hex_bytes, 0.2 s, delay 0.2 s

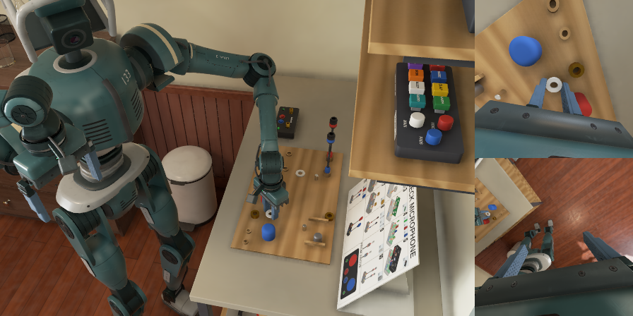R -339 619 567, 0 100 0, -60 0 -80, 110. L 38 1119 916, -1 100 -1, -58 0 82, 29. Base. Camera 1152, -4 69 72, 100 6 0

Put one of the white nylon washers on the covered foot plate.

80080080080080080000061F90D7728057FC8B3CE5800800800
